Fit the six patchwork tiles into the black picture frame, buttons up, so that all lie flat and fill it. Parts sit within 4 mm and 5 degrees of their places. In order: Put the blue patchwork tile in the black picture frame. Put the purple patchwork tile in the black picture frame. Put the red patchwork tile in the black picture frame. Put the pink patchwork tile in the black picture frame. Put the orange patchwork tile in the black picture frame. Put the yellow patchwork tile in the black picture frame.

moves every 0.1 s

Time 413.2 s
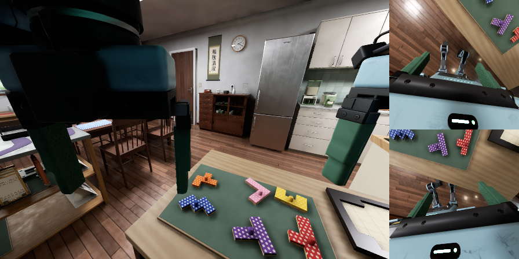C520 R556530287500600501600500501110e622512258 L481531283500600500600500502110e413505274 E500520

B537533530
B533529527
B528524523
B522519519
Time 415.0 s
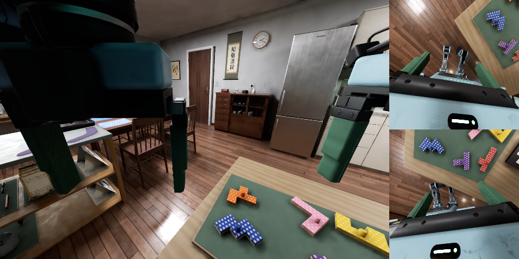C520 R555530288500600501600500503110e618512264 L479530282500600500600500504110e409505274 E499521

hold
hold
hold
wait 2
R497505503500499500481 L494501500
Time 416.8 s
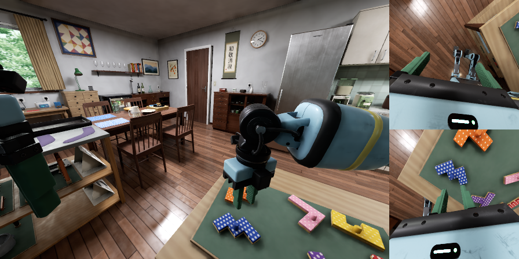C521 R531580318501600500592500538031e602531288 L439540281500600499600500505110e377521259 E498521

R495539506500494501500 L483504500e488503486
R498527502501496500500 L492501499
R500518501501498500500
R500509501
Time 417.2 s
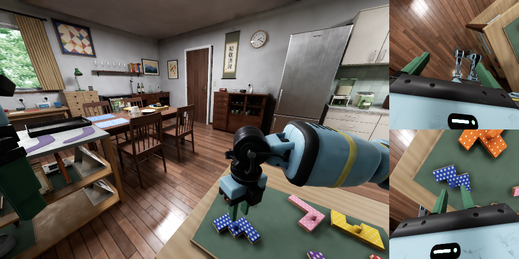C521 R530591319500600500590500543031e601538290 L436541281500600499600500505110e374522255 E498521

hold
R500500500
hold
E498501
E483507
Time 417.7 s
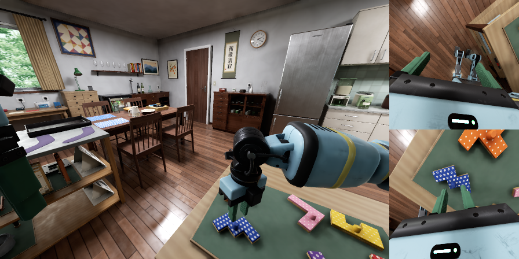C521 R529591319500600500590500544031e601538291 L436540280500600499600500505110e374522254 E498521

E455518
E421531
E391543
E372551
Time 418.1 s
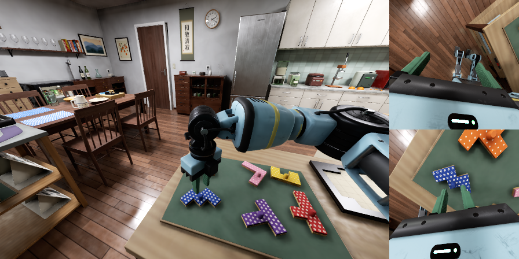C529 R498589324500600500570500571031e575535321 L423538256500600499592500539110e373519210 E478529

E367553
E377549
E402539
E437525
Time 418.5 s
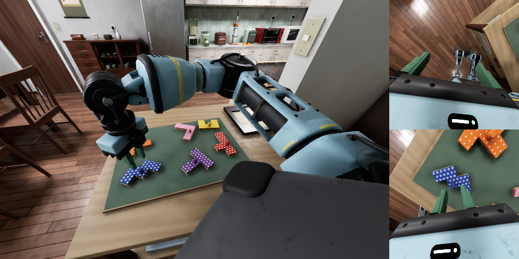C540 R453585312500600500526500596031e522532347 L421534216500600499562500579110e400515152 E449540

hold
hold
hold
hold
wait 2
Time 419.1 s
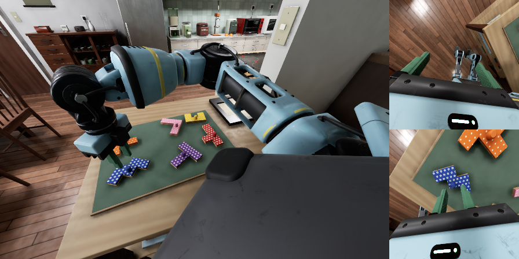C542 R448585309500600500520500598031e514531349 L422534211500600499556500583110e405515146 E445542

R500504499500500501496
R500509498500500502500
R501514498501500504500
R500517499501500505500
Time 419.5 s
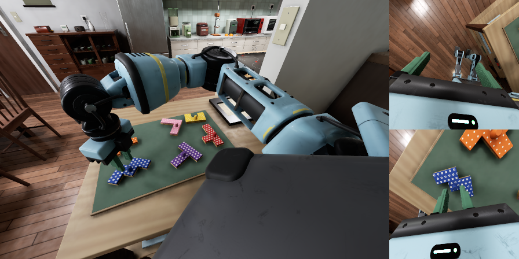C542 R448589308496600501520500598027e514533349 L422534211500600499556500583110e405515146 E445542

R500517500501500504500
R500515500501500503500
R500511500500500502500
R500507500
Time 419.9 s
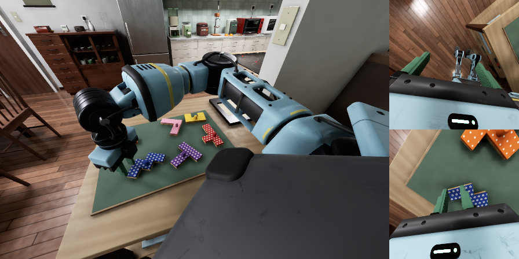C542 R448595308492600502520500598027e516537351 L422534211500600499556500583110e405515146 E445542

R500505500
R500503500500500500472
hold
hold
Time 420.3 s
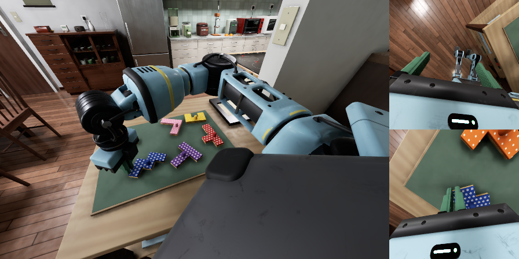C542 R448596308492600501520500598000e516537351 L422534211500600499556500583110e405515146 E445542

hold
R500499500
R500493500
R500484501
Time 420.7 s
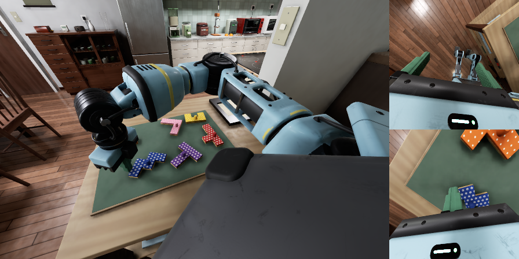C542 R448594308491600501520500598000e516537351 L422534211500600499556500583110e405515146 E445542

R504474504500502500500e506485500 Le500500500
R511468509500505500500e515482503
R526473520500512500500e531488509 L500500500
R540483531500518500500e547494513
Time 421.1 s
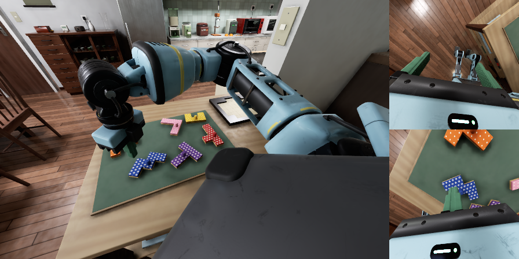C542 R456582314491600503532500595000e523531353 L422534211500600499556500583110e406515146 E445542

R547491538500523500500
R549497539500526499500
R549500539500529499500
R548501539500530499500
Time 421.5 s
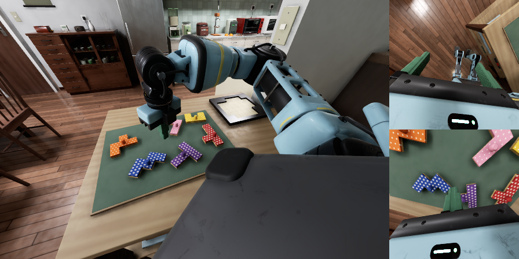C542 R477581332493600506567500574000e549533357 L422533211500600499556500583110e405515146 E445542

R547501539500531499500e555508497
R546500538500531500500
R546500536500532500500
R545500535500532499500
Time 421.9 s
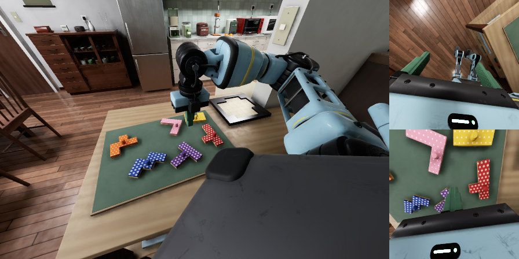C542 R497581348496600508594501535000e572538355 L422534211500600499556500583110e405515146 E445542

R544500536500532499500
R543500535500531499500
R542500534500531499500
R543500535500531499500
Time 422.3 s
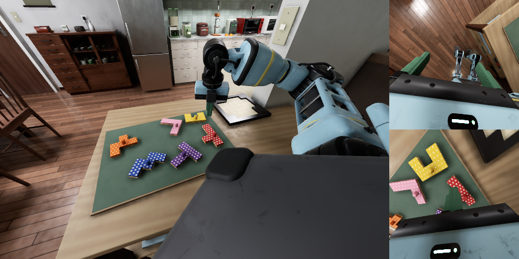C542 R516581364501600508599500487000e588544349 L422534211500600499556500583110e405515146 E445542

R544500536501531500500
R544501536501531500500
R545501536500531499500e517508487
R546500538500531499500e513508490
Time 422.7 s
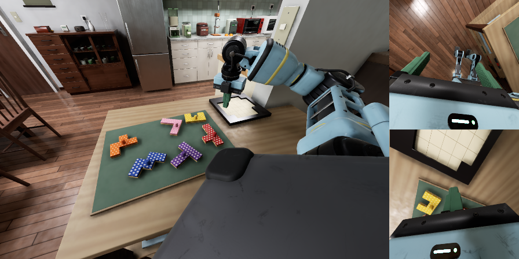C542 R536581379505600506582500443000e598547343 L422533211500600499556500583110e405515146 E445542

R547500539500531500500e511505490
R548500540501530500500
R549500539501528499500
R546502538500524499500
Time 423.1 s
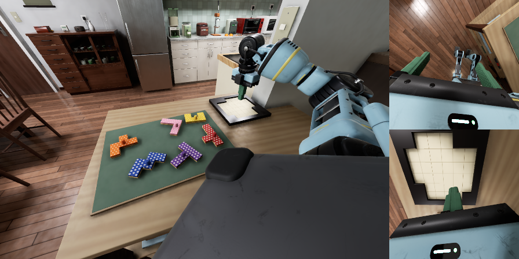C542 R557581396507600504550499413000e602549340 L422534211500600499556500583110e405515146 E445542

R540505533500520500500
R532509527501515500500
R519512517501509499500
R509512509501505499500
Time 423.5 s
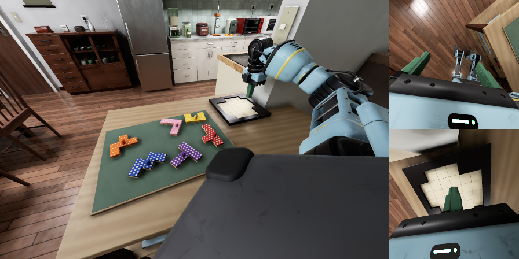C542 R569585406508600502531499405000e602548340 L422534211500600499556500583110e405515146 E445542

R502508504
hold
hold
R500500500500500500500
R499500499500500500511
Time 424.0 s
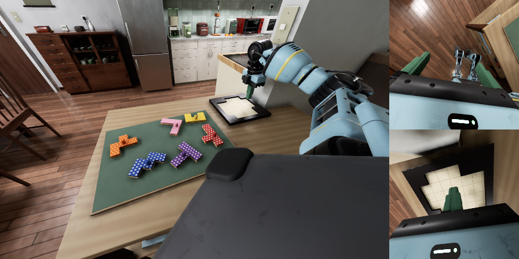C542 R570587407508600502530500405000e602548340 L422534211500600499556500583110e405515146 E445542

R494500495500498500500
R488500490500495500512
R480500482499490500500e502504498
R472499475498486500505e502505498 Le499502501
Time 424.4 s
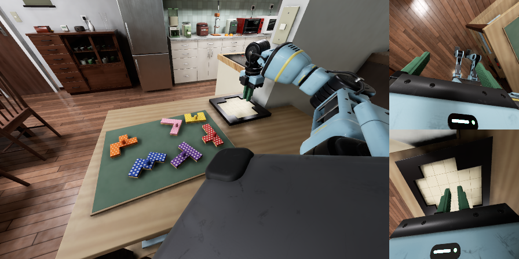C542 R565586402508600503538499408016e603548339 L422533211500600499556500583110e405515146 E445542

R463499468498480501500
R456499463498474501505
R455500461497470501500
R455499462497469501505
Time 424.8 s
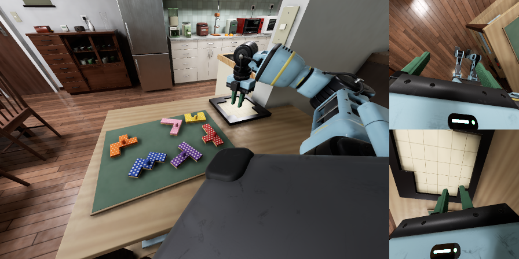C542 R547586387507600503569497427026e602549340 L422533211500600499556500583110e405515146 E445542

R456500463497469501500
R458500465497469501500
R459500465498468502500
R460499466498469502500
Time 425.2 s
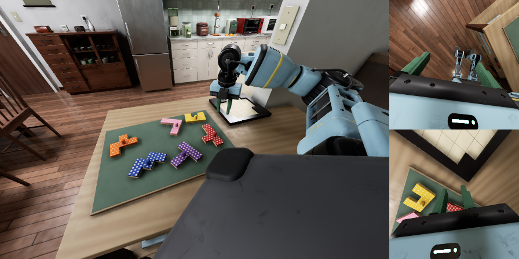C542 R529586371504600502594497467031e597547344 L422533211500600499556500583110e405515146 E445542

R461499467498469501500
R462500468498469501500
R462500468498469502500e474493514
R462500467498468502500e471490514 Le500500499
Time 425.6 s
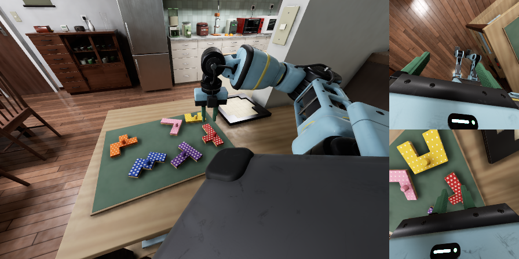C542 R512586357502600501599498514031e586545350 L422534211500600499556500583110e405515146 E445542

R462500467499469501500e467489514
R462498468500469501500e463489513
R461499467499469501500
R459500465499469501500
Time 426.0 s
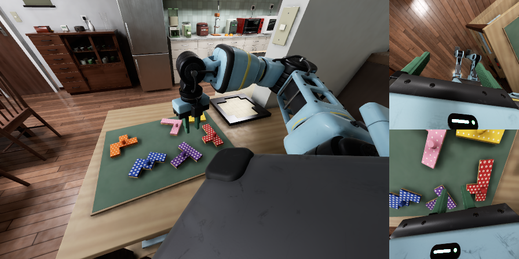C542 R495586342501600500581499558031e570540356 L422534211500600499556500583110e405515146 E445542

R458500464499470501500
R456500463500469501500e445489504
R456499462500470501500e442490500
R456499462500473500500e441491496
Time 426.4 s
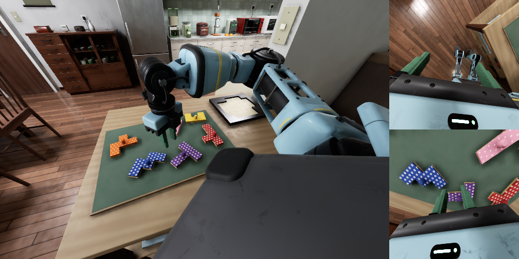C542 R476586326500600500546500589031e546535357 L422533211500600499556500583110e405515146 E445542

R461502467500478500500e450495494
R468505473500483501500e459497492
R479508482499489501500
R488508490499493500500
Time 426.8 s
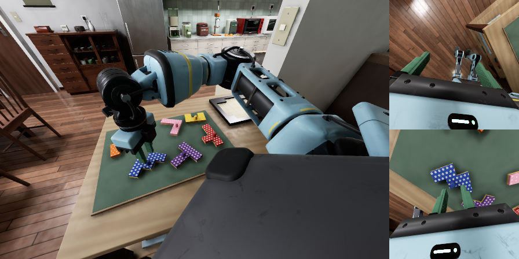C542 R462588314500600500521500598031e527535354 L422534211500600499556500583110e405515146 E445542

R495506495500497500500
hold
R500500500
hold
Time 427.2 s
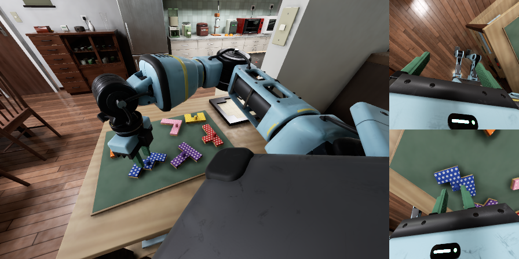C542 R460589312500600500518500598031e525535354 L422534211500600499556500583110e405515146 E445542

hold
hold
R501502502500500503496
R502505505501500505500
R502510505501500506500
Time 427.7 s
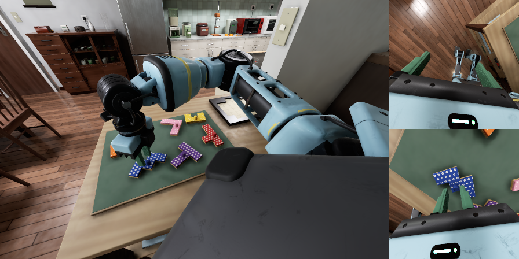C542 R461590314496600501518500598027e528536355 L422534211500600499556500583110e405515146 E445542

R501513502501500505500
R500512501501500503500
R500510500
R500506500
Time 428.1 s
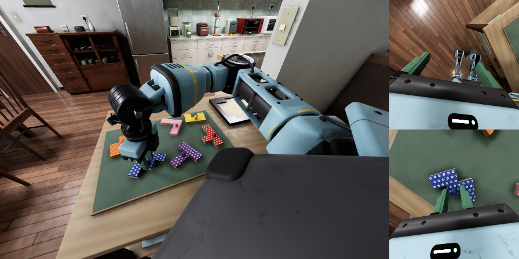C542 R461596314491600502518500598027e530539356 L422534211500600499556500583110e405515146 E445542

R500503500500500500472
hold
hold
hold
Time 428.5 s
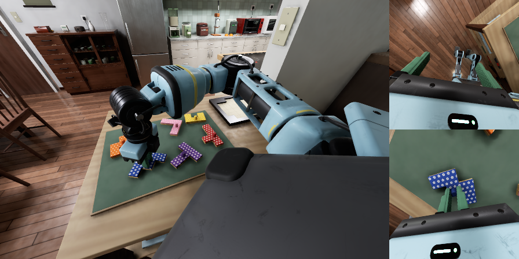C542 R461596314491600502518500598013e530539356 L422534211500600499556500583110e405515146 E445542

R500499500
R500493500
R500485501
R504475503500502500500
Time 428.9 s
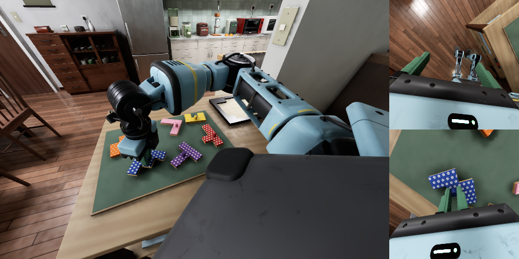C542 R461592314491600502518500598013e530538356 L422534211500600499556500583110e405515146 E445542

R511469508500505500500
R524474520500512500500e532489504
R537483531499520500500e548496505
R545491537499525500500e557502503
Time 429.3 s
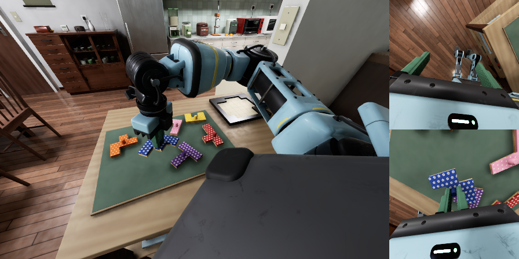C542 R474581325491600503540501592013e543534357 L422534211500600499556500583110e405515146 E445542

R548497539500528499500
R546500537500530499500
R543501535500531499500
R541501534500531499500
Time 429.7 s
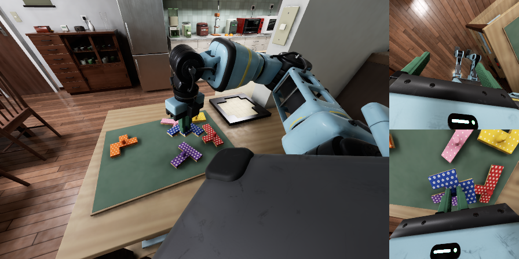C542 R493581341494600506577501564013e568538356 L422534211500600499556500583110e405515146 E445542

R540500534500531499500
R539500532501530499500
R538500531501530500500
R537500531500530500500
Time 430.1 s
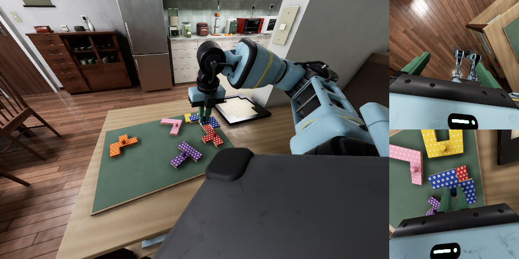C542 R510581355497600508597501523013e585543350 L422534211500600499556500583110e405515146 E445542

R538500531500531499500
R538500531500531499500
R537500531500531500500
R538500532500531500500
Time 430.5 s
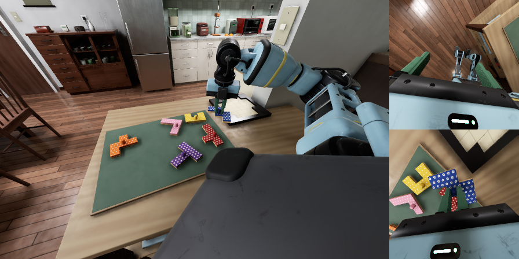C542 R527581369502600508597500475013e596546344 L422534211500600499556500583110e405515146 E445542

R539500532501531499500e516509489 Le500500499
R539500532501530499500
R540500534500530500500
R543501535500531500500
